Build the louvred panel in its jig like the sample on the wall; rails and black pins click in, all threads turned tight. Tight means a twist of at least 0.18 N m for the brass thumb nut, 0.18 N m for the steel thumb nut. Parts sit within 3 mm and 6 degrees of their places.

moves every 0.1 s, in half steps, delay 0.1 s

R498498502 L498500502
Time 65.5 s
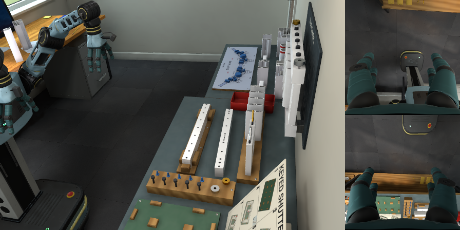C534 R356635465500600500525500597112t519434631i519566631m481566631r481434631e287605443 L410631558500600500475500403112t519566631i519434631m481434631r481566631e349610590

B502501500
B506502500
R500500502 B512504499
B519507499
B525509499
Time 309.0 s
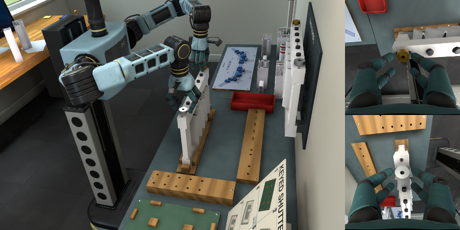C534 R496645479502600508403500525037t519474631i519527631m481526631r481474631e429594435 L514646559492600503474500403033t519524631i519475631m481476631r481524631e499597631

R476500498500342500500 L502498478500344500500e496486500
R476500492500344500500 L506500480500344500500e494484500
R480498488500344500500 L510498482498344500500e494482500
R482498484500344500500 L514500486498344500500e494484500
R488498482500344500500 L516498490498344500500e492478498
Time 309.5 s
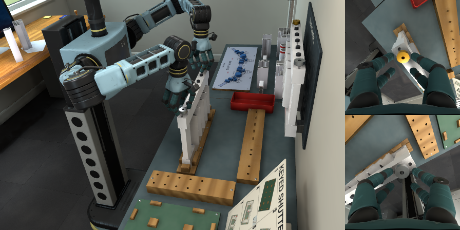C534 R491645478494600505433500426037t519474631i519527631m481526631r481474631e430597434 L516646554494600494573500432033t519524631i519475631m481476631r481524631e498594631

R492500480500344502500 L520500494500344500500
R496500478500344500500 L520498498500344500500
R500498478500342500500e504508500 L520498504500344500500
R504498480500342500500e504506500 L520498508500344500500
R510498482500342500500e504506500 L516498514500344500500
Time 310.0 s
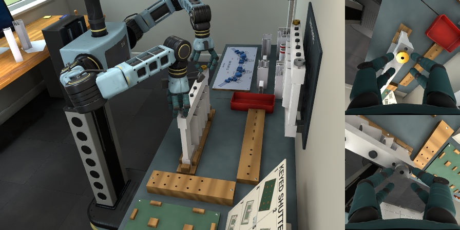C534 R491645473492600497535500406037t519474631i519527631m481526631r481474631e431599434 L520646553503600492594500533033t519524631i519475631m481476631r481524631e496590631

R514500486500344500500e504506500 L514498518500344500500
R518500488500344500500 L510500520498344500500
R520500494500344500500 L508498518498362500500
R520498498498344500500 L504500514500406500500
R518498502498362500500
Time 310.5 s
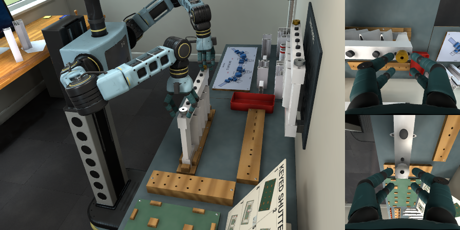C534 R494645471499600492599500487037t519474631i519527631m481526631r481474631e431600434 L523646557508600498520500598033t519524631i519475631m481476631r481524631e494585631

R512498502498406500500
R506498502500450500500 L498498502
hold
hold
hold
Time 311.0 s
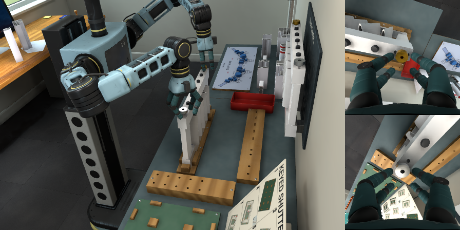C534 R497645471503600492592500539037t519474631i519527631m481526631r481474631e432602434 L523646557508600500506500600033t519524631i519475631m481476631r481524631e494584630

hold
R498500502500504500500t500503500i500497500m500497500r500503500 L498500500500504498500t500496500i500504500m500503500r500496500
R496500502500508500500t500504500i500495500m500496500r500505500 L498500500500508498500t500494500i500505500m500505500r500495500
R496500502500518498500t500504500i500495500e500492502 L498500498500516500500i500505500r500495500
R494498500500532498500t500504500i500495500m500496500r500505500 L496498496500532500500t500496500i500505500m500505500r500495500
R488498500500568500500t500504500i500495500m500496500r500504500 L494498492500568500500t500497499i500505499m500504499r500496499
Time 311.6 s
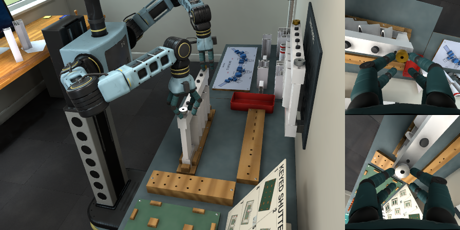C534 R496645471503600492594500533029t519478631i519523631m481523631r481478631e431602434 L523646557508600499512500599023t519519631i519479631m481480631r481520631e494584630

R482498500500608500500t500499500i500499500m500499500r500501500 L492498488500608500500t500491496i500513495m500512495r500488495e506514504
R478500504500636500500t500505498i500491497m500493498r500508497 L488500486500636500500t500485493i500521490m500519491r500480491
R476500508500650500500t500511496i500482493m500484494r500516494 L484500484498648500500t500485494i500523490m500519491r500481491
R478498512500654500500t500517494i500475490m500477491r500523490e502490504 L480500488498654500500t499485494i500524490m500514494r500486494
R480498516500656500500i500477490m500482492r500518492e502488504 L476498492500656500500m500510496r500490496
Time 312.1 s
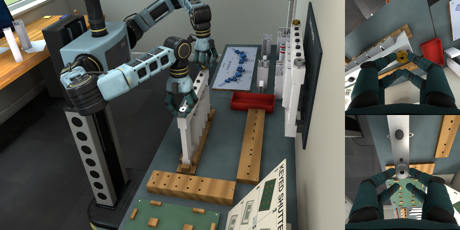C534 R493645471497600493590500457023t518480630i519519630m481512628r481489628e431601434 L522646554505600493579500562018t519516630i519482630m481494626r481506626e495587631

R484498520500658500500i500476490m500490495r500511495e502488504 L476498496500656500500
R486498522500658500500i500477491m500492497r500508497e502488504 L474498500500656500500i500523490m500509496r500491496
R492498524500658500500e502490504 L476498506500656500500t500486495i500521491m500508496r500492496
R498498524500656500500i500478491m500493497r500507497e502490504 L476498512500656500500t500488496i500520492m500506497r500494497
R502498524500656500500t500513495i500479491m500494497r500506497e502490504 L480500516500656500500i500518493m500505498r500495498
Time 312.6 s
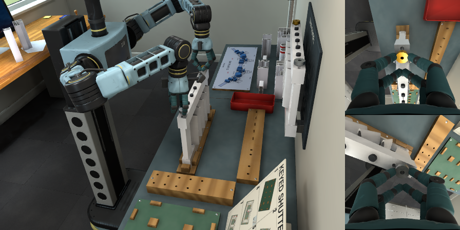C534 R490645475492600500503500400022t518481630i519519631m481506626r481495626e431598434 L517646554496600493591500459018t518516630i519482631m481494626r481506627e497592631

R506498522500658500500t500512496i500481492m500496498r500504498e500488504 L482500520500656500500t500489497i500516494m500504499r500496499
R512498520500658500500t500511497i500482494m500497499r500503499 L486500522500656500500t500490497i500515495m500502499r500498499
R516498516500658500500i500483494m500498499 L490500524500656500500t500491497i500513495m500501499r500499499
R518498512500656500500t500510497r500502499 L496500526500656500500t500492497i500511496m500499500r500501500e506516498
R520500508500656500500t500509498i500485495m500499500r500501500 L502500526500656500500t500493498i500509497m500498501r500502501e504512498
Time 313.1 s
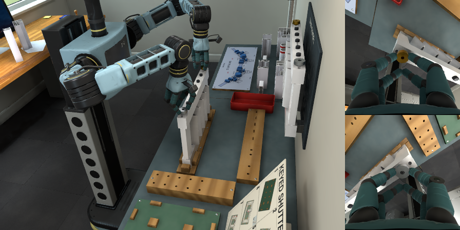C534 R493645479496600507413500451023t518481630i519519631m481507627r481494627e430596435 L514646557492600500507500400019t519517631i519482631m481493627r481507627e499596631

R520500502500658500500t500508498i500487495m500501500r500499500 L506500524500656500500e504510498
R520498498500658500500t500507498i500488496m500502501r500498501 L510500522500656500500t500491497i499511496m500501499r500499499e504512498
R520498492500658500500t501505498i500490497m500504501r500496501 L516500518500656500500m500502499r500498499e504512498
R518500488500656500500t501504499i500492498m500505502r500495502 L518500514502656500500i499511496r500499499e504512498
R514500486500656498500 L520500510502656500500i499511496r500499500e504510496
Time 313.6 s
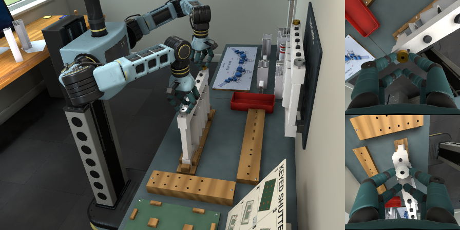C534 R497645479504600507416499554023t518480631i519520631m481510628r481491628e430594435 L516646561496600507415500448019t519518631i519482631m481492627r481507627e500599632

R510500482500656500500t500507498i500488496m500499500r500501500 L522500506502656500500t500490497i499512496m500502500r500498499
R504498480500658500500t500509498i500485495m500495498r500505498e496478508 L522500502500656500500i499513495m500503499r500497499
R500498478500658500500e498476510 L522500496500656498500t500490497i499514495
R496500480498658500500i500486495e498476510 L520500492500656498500t499491497i499513495m500501499r500498499
R492500482498648500500t500506498i500489496m500502500r500498500e500478510 L516500490500648498500t499492498i499512496m500499500r500500499
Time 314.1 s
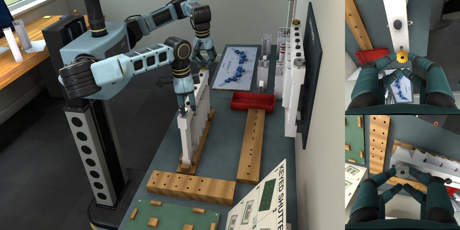C534 R499645475508600500509499600023t519481631i519520631m481508627r481493627e428590436 L521646561504600507414500551019t519517631i519482631m481493627r481507627e500601631

R492500486498608500500t500504499i500491498m500505502r500495502 L510500492500608498500t499493498i499511497r500501501
R494500494500562500500t500503499i500493498m500506502r500494502 L506500496500562498500i499511497m500499501r500502501
Rt500502499i500494498m500506502r500494502 Lt500494498m500499501
R498500500 Lt500495499i499510497m500498501r500502501
Rt500505499i500490497m500499500r500501500 Lt500496499i499509497m500497501r500503501
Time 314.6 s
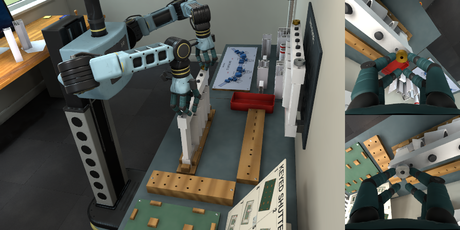C534 R498645472506600495563500578024t518480631i519520631m481514629r481487629e428587437 L523646560508600504456500590019t519516631i519481631m481491628r481508628e500603631

Rt500509497i500484494m500492497r500508497 L500500502t500497499i499507497m500496501r500504501
R498498502500498500500t500504499i500492498m500496499r500504499 L500500502500496500500t500498499i500504499m500499500r500501500
R498498502500494500500t500499500i500501500m500502500r500498500 L500500502500494500500t500500499i500501500m500502500r500498500
R500498502500488500500t500497500i500503500m500507501r500493501 L498500504500486500500t500502500i500498500m500500499r500500499
R500500504500478500500t500495500i500505500m500509501r500491501 L498500504500478500500t500504500i500496500m500497500r500503500
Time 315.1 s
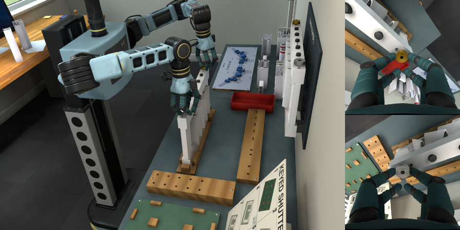C534 R498645472506600495562500579025t518480631i519521631m481512628r481489628e428587437 L523646560508600504455500589021t519517631i519480631m481490628r481510629e501603631

R502500508500452498500t500493500i500506500m500510502r500489502 L494500508500450500500t500507500i500493500m500491501r500510501
R504498514500410498500t500496500i500504500m500509502r500490502 L490498510500412500500i500495500m500489502r500511502
R502498520500376500500m500507502r500492502 L484498512500376500500i500499500m500490502r500510502e498488498
R500498522500356500500m500505501r500494501 L478498512500356500500m500493502r500507502
R496500524500348500500e506516496 L476500510500348500500
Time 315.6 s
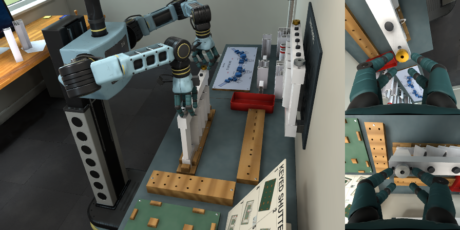C534 R499645475508600499515500599037t518474631i519527631m481524631r481476631e428589436 L521646561505600507417500556034t519524631i519474631m481479630r481521630e500602631

R492500522500344500500e506516496 L476500506500346500500
R488498522500344498500e506516496 L476500500500344500500m500498500
R484498518500344498500m500501500e508518496 L476498494500344500500r500501500
R480498514500344498500e506516496 L478498490500344500500m500499500
R476500510500342500500e506516496 L480498486500344500500
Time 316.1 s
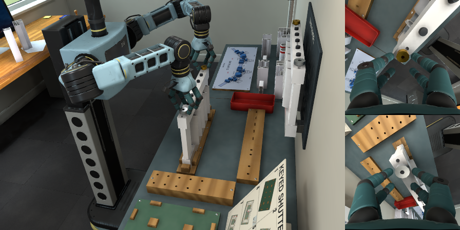C534 R497645479505600507420500560037t518474631i519527631m481526631r481474631e429593435 L517646562496600508411500454033t519525631i519475631m481476631r481524631e500600631

R476500506500342500500e508516498 L484500484500344500500
R476500502500342500500e508516498 L488500482500344500500
R476500496500344500500e506514498 L494498480500344500500
R478498492500344500500e506514498 L498498478500344500500
R480498488500344500500e506512498 L502498478500344500500
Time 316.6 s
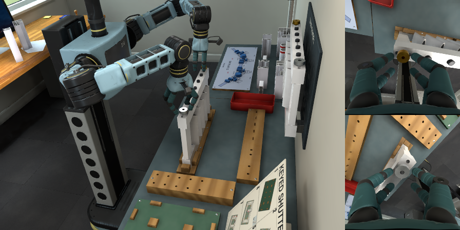C534 R493645479496600507410500457037t518474631i519527631m481526631r481474631e430596435 L514646558492600501499500400033t519525631i519475631m481476631r481524631e499597631

R484500484500344500500e506514498 L506498480500344500500
R488500480500344500500e506510500 L512500484498344500500
R492500478500344502500e506510500 L516500486498344500500
R496498478500342500500e506510500 L518498490498344500500
R502498480500342500500e506508500 L520498494500344500500
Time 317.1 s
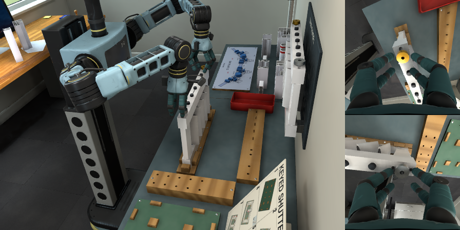C534 R490645475492600500496500400037t518474631i519527631m481526631r481474631e430598434 L517646554496600493588500453033t519525631i519475631m481476631r481524631e498594632

R506500480500342500500e504506500 L520498500500344500500
R510498482500344500500 L520500504500344500500
R514498486500344500500 L518498510500344500500
R518498490498344500500 L516500514500344500500e490472494
R520500494498344500500 L514498516500344500500e488470492
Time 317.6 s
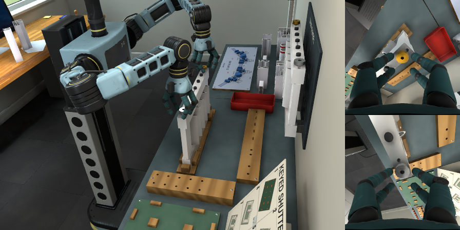C534 R492645471496600493587500450037t518474631i519527631m481526631r481474631e431600434 L521646554504600493583500556033t519525631i519475631m481476631r481524631e496590631

R520500498500344500500 L510498520500344500500e488470492
R516500502500368500500 L506498518500370500500e490476494
R510498504500414500500 L502498514500416498500
R504498502
hold
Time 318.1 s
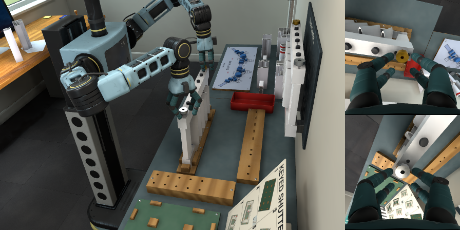C534 R496645471503600492594500535037t518474631i519527631m481526631r481474631e431601433 L523646557508600499510500599033t519525631i519475631m481476631r481524631e494584630

L498500502500496500500
hold
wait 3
R498500502500504500500t500504500i500495500m500495500r500504500 L498498500500504500500t500496501i500506500m500505500r500495500
R498500502500508500500 L498498500500508500500
R496500500500518500500t500504500i500495500r500504500 L498498498500516500500t500496500r500495500
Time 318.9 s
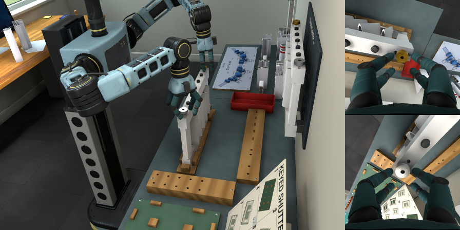C534 R496645471503600492592500538036t518474631i519526631m481526631r481474631e431601433 L523646557509600500507500600032t519524631i519476631m481476631r481524631e494584630

R494498500500532500500t500504500i500495500m500496500r500504500 L498500496500532500500t500495500i500505500m500505500r500495500
R488498500500568500500t500504500i500496500m500496500r500504500 L496500492500568500500t500497499i500504499m500503499r500497499
R482498502500608500500t500504499i500493498m500494498r500506498 L492500488498608500500t500493498i500512496m500510497r500490497
R478498504500636500500t500509497i500484494m500486495r500514495e502490504 L488500484498636500500t500488495i500520491m500517493r500483492
R476500508500650500500t500514494i500476490m500479491r500521491e500486504 L484498486500650500500t500486494i500524489m500520491r500480491
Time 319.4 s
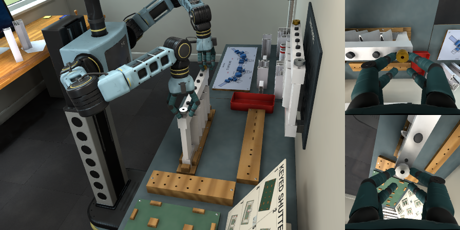C534 R495645471500600492600500506025t518480631i519521631m481519631r481481630e431601434 L523646556508600497539500592021t519518631i519481631m481484630r481516630e495586630

R478498512498654500500t500514494m500482492 L480498488500654500500m500514493
R480498516498656500500t500516495i500475490m500487495r500513495 L476498492500656500500t499485494i500525489m500511495r500489495
R484498520498656500500i500476490m500491497r500508497 L476498498500656500500e508520502
R488498522500658500500 L476498502500656500500
R492498524500658500500t501513495i500479491m500494497r500506497 L476498508498656500500
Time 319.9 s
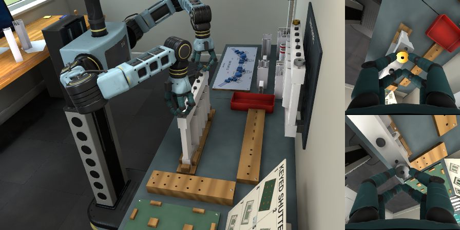C534 R491646473493600495555500416022t518481630i519519631m481505626r481494626e431599434 L519646553500600492599500512018t518517630i519483631m481494626r481505626e497591631

R498498524500658500500t501510497i500483494m500499499r500502500e498488502 L478498512500656500500t500486495i500523490m500509496r500491496
R502498524500658500500t500507498i500488496m500502501r500498501e498484504 L480498516500656500500i500522490m500508496r500492496
R508498522500656500500t500505499i500490497m500505502r500495502 L482498520500656500500t500487496i500521491m500507497r500493497
R512500520500656500500t500504499i500492498m500506502r500494502 L488498522500656500500t500488496i500520492m500506497r500494497
R516500516500656500500t500504499i500494498m500506502r500494502 L492498524500656500500i500519493m500505498r500495498e506516498
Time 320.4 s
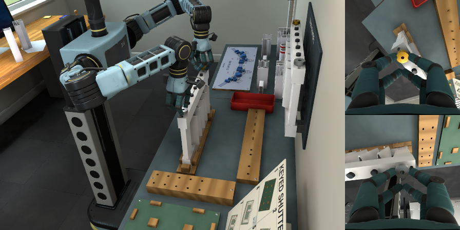C534 R491645477492600504451500413023t518480631i519519631m481508627r481492627e431597434 L515646555493600496557501418018t518517630i519483631m481494627r481505627e499595631

R518500512500658500500t500503499m500505502r500495502 L498498524500656500500t500489496i500517493m500504498r500496498e504510498
R520500508500658500500t500505499i500492498m500501501r500499501 L502498524500656500500t500490497i499515494m500502499r500498499e504510498
R520500502500658500500t500508498i500488497m500496499r500504499 L508498522500658500500t500491497i499514495m500501500r500499500e504512498
R520498498500656500500t500509497i500486495m500493497r500507497 L512498520500658500500i499513495m500501500e504512498
R518500492500656500500i500487496m500495498r500505498 L514498518500656500500t500492498i499512496m500501500r500499500e504512498
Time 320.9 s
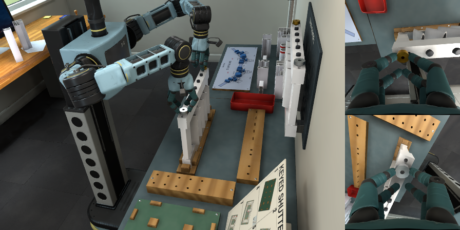C534 R495646480500600509400500503023t518480631i519520631m481512629r481487629e430595435 L515646560493600504454500411019t518518631i519483631m481493627r481506627e499598631

R516500488500656500500t500506498i500490497m500500499r500500499 L518498514500656500500i499512496m500500499r500501500e504510498
R514498484500658500500t500504499i500492498m500504502r500496502 L518498510500656500500t500493498i499511496m500499500e504512498
R510500482500658500500i500493498m500506502r500494502 L520498504500656500500t500493498i499509497m500498501r500502501e504510496
R506498480500658500500m500504501r500496501 L520498498500656498500t500494498i499508497m500498501r500502501e504512496
R500500478500656500500i500492497m500501500r500499500 L520498494500656498500i499509497e504512496
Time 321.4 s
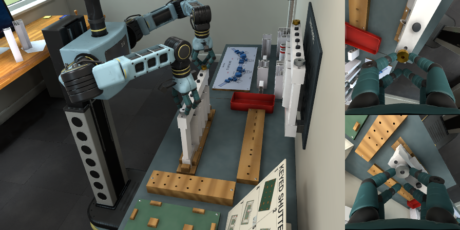C534 R499646477507600504456499590024t518480631i519520631m481511629r481488629e429592436 L519646562500600508400500499019t518518631i519483631m481492628r481508628e500600631

R494500478498656500500t501506498i500490496m500498499r500502499 L516498490500656498500i499509497e502510500
R492498480498648500500t501508497i500486495m500494498r500506498 L514498488500648500500
R492498486498610500500t501510497i500484494m500492497r500507497 L508498490500608500500t500494498i499510497
Rt500510497i500482494m500492497r500508497 L504498494500562500500t500493498i499511497m500501500r500499500
Ri500483494m500496498r500504498 Li499511496
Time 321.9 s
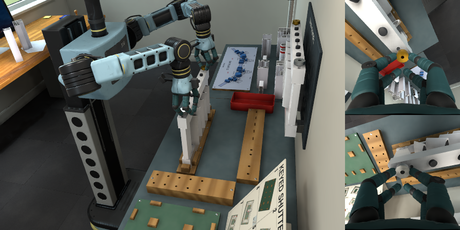C534 R499646473507600496554500584023t519481630i519520631m481508628r481491628e428588437 L523646560507600504447500585020t519518631i519482631m481490628r481509628e501602631

Rt500508498i500485495m500499500r500501500 Li499512496
Rt500507498i500488496m500502501r500498501 Lt500495498i499510496m500499500r500501500
Rt500506499i500490497m500504502r500496502 Lt500496499i499509497m500497501r500502501
Rt500503499i500495498m500501500r500499500 Lt500498499i499504498m500499500r500501500
R498498502500496500500t500501500i500499500m500499499r500501499 L498498502500496500500t500499500i500500501m500501500r500499500
R498500504500488500500t500498500i500502500m500500499r500500499 L498498504500488500500t500502500i500498500m500499500r500501500
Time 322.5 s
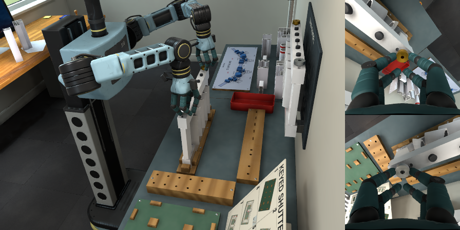C534 R498646472506600495563500578024t519480631i519520631m481508628r481491628e428588437 L523646559508600504457500590020t519518631i519481631m481490629r481509629e501603631

R500500504500478500500t500496500i500504500m500503500r500497500e500498500 L496498504500478500500t500504500i500496500m500497500r500504500
R502500508500450500500t500493500i500507500m500512502r500489502 L494500508500450500500t500507500i500493499m500490501r500511501
R504498514500410500500t500493500m500515503r500487503 L488500512500412500500i500495499m500489502r500512502
R502498520500376500500t500497500i500503500m500514503r500487503 L484500514500376500500t500503500m500490502r500511502
R500498522502356500500r500491502e504518494 L480498512500356500500i500499500m500493501e498488498
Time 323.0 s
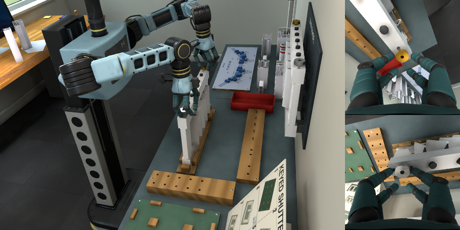C534 R499646474508600497534500594038t519473631i519527631m481518629r481482629e429588437 L522646561506600506430500571033t519525631i519475631m481482630r481519630e501602631

R496500522502348500500m500506501r500494501e504518494 L478498508500348500500i500501500m500496501r500504501e498486498
R492500522502344500500e504516494 L476498504500346500500i500501500e498486498
R488498522500344498500 L476498500500344500500e498488498
R484498518500344498500 L476500496500344500500m500499500r500501500e498490498
R480498516500344498500 L478500492500344500500e498490498
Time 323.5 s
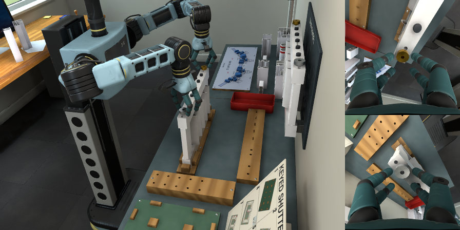C534 R498646478506600506435500576038t519473631i519527631m481526631r481474630e429592436 L518646562498600508403500474033t519525631i519475631m481476631r481524631e500600631

R476500510500342500500 L480498488500344500500e498490498
R474500506500342500500 L484498484500344500500e498490498
R476500500500342500500 L488500480500344500500e496486498
R476500496500344500500 L492500478500344500500
R478498492500344500500 L496498478500344500500
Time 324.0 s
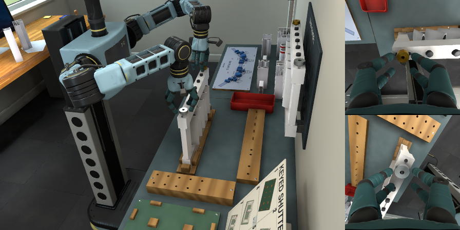C534 R494646480498600508403500477038t519473631i519527631m481526631r481474630e430595435 L515646558492600502477500403033t519525631i519475631m481476631r481524631e499598631

R480498488500344500500 L502498480498344500500
R484498484500342500500e506508500 L508498482498344500500
R488500482500342500500e506508500 L512500484498344500500
R492498480500344500500e504506500 L516498486500344500500
R496500478500344500500e506508500 L518500490500344500500
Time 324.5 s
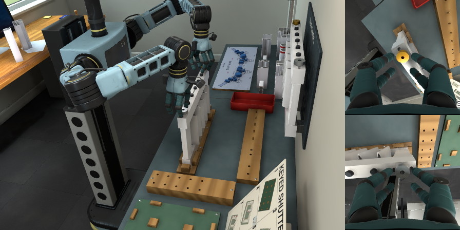C534 R491646476492600502475500403038t519473631i519527631m481526631r481474630e431598434 L516646554494600494575500434033t519525631i519475631m481476631r481524631e498595632

R502500478500344502500e502508498 L520498494500344500500
R506500480500342500500e506510500 L520498498498344500500
R512498482500342500500e504508500 L520498504498344500500
R514498486500344500500e504508500 L518498510500344500500
R518498490498344500500e504508500 L516498514500344500500
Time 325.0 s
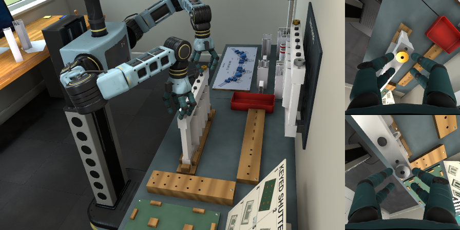C534 R492646472495600494574500433038t519473631i519527631m481526631r481474630e431600434 L521646553503600492593500536033t519525631i519475631m481476631r481524631e497591631

R520498494498344500500e504508500 L514498518500344500500e488470492
R520500498500342500500e504508500 L510500520500344500500e488470492
R518500502500368500500 L506500518500370500500
R510498504500416500500 L502500512500416500500
R504498502 L500498506500458500500
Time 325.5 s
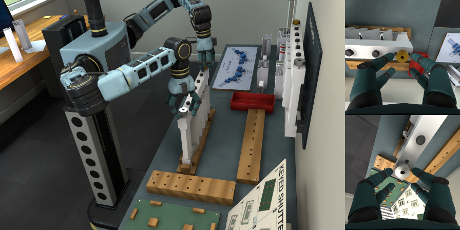C534 R496646471502600492596500528038t519473631i519527631m481526631r481474630e431601434 L523646557508600498518500598033t519525631i519475631m481476631r481524631e494585630

hold
R498500502500496500500
hold
L498500502
R498498500t500505500i500495500m500496501r500504501 Lt500495500i500505500m500505500r500495500
R498498500500504500500 L498500502500504498500
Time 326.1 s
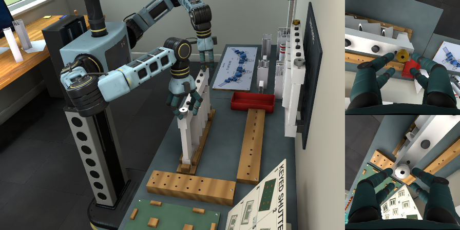C534 R497646471503600492592500539038t519473631i519527631m481526631r481474630e431602434 L524646557508600499507500600033t519525631i519475631m481476631r481524631e494584630

R498498500500508500500t500505500i500495500m500496500r500504500 L498498500500508498500t500495500i500505500
R496498500500516498500t500505500i500495500m500495500r500505500 L498498498500518500500t500495500i500505500m500504500r500495500
R494498500500530498500t500504499i500494498m500493498r500506498 L496498496500532500500t500497499i500504499m500504499r500496499
R488500500500568500500t500509497i500486495m500485495r500515495 L494500492500568500500t500493497i500512496m500511496r500489496
R482500502500608500500t500514494i500478491m500479491r500521491 L492500488500608500500t500488495i500520491m500519492r500482492
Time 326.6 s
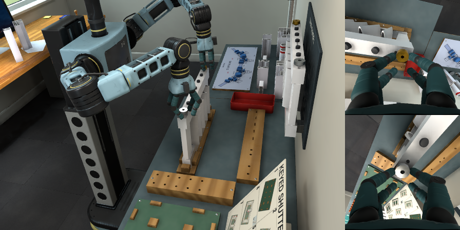C534 R496646471503600492595500531026t519479631i519521631m481520631r481480631e431602433 L523646557508600499515500599022t519519631i519481631m481482631r481518631e494585630

R478498504500638500500t500515494i500477490m500481491r500520491e502488504 L488500486500636500500t500485494i500523490m500520491r500480491
R476498508500650500500t500516494i500476490m500486494r500514494 L484498486500650500500t500485494i500524490m500515493r500485493
R478498512500654500500t500515495i500477491m500491497r500509497 L480498488498654500500m500510495r500489495e510522502
R480498516500656500500t500514495m500492497r500507497 L476498492498656500500
R484498520500658500500t500513496i500479492m500493497r500506497 L476498498500656500500
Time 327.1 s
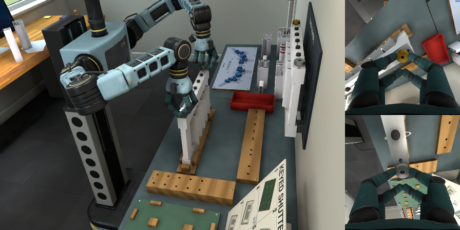C534 R492646471496600493585500447022t518481630i519519630m481506626r481494626e431600434 L521646554504600493585500552018t519517630i519483631m481494626r481506626e496589631

R488498522500658500500t500512496i500482493m500496498r500504498 L474498502500656500500
R494498524500658500500t500510497i500484494m500498499r500502499e502490504 L476498508500656500500
R498498524500656500500t500509498i500486496m500500501r500500501e500486504 L478498512500656500500
R502498524500656500500t500508498i500488496m500501500r500499500e500486504 L480498516500656500500
R506498522500656500500i500488497m500501501r500499501e500488504 L484498520500656500500
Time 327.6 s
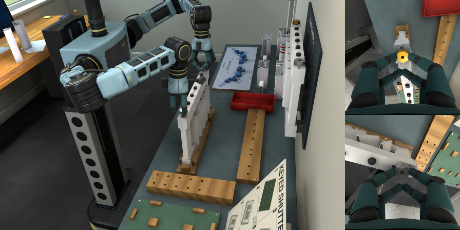C534 R490646476492600500493500400023t518481630i519519631m481507627r481493627e431599434 L517646554495600493586501449018t519517630i519483631m481494626r481505626e498594631

R512498520500658500500t501506498i500491497m500503501r500497501e500488504 L488498522500656500500
R516498516500658500500t501505499i500493498m500505502r500495502e500488504 L492498524500656500500
R518498512500658500500t500503499i500494499m500506502r500494502e500488504 L498498524500656500500
R520498508500656500500i500495499m500505502r500495502e500488504 L502498524500656500500
R520498502500656500500t500503499e498486504 L508498522500656500500
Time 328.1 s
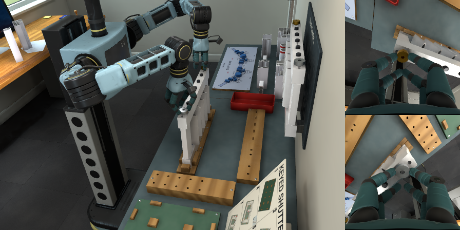C534 R493646479496600507408500460024t519480631i519520631m481511629r481489629e430596435 L514646558491600501495501400018t519517630i519483631m481494626r481505626e499598631

R520498498500656500500t500505499i500492498m500499500r500501500e498486504 L512498520500656500500
R518498494500658498500t500507498i500490497m500497498r500503498e496484504 L514498518500656500500
R516498488500658498500m500496498r500504498e496484504 L516498514500656500500
R514498486500658498500m500497499r500503499e496482506 L520498510500656500500
R510498482500656500500i499491497m500499500r500501500e498482506 L520498504500656500500
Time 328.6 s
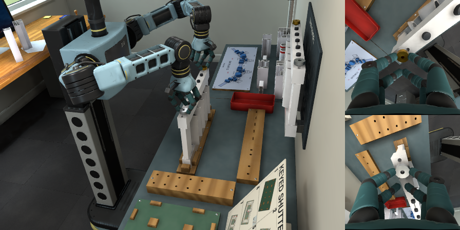C534 R498646479505600506422500563023t518480631i519520631m481511629r481489628e429593435 L517646562497600508409500458018t519517630i519483631m481494626r481505626e500600631

R506498480500656500500i499491497e500482508 L520498498500656500500
R500498478500656500500t501505499i499492498m500502501r500498501e498480508 L520498494500656500500
R494498480500658500500i499493498 L518498490500656500500
R492498480500650500500t501504499i499494498m500503501r500497501 L514498488500648500500e502506498
R492498486500610500500i499495498m500503501r500497501 L508498490500608500500
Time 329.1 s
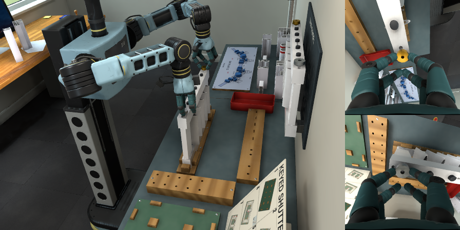C534 R499646474508600499519500598024t519480631i519520631m481511629r481489629e428589436 L522646561505600507420500560018t519517630i519483631m481494626r481505626e501602631

Rt500503499i499495499m500503501r500497501 L504498494500562500500
Ri499495499m500503501r500497501
Rt500504499i499494498m500501500r500499500
Rt500505499i499492498m500498500r500502500 L498498502
Rt500506499i499491498m500497499r500503499
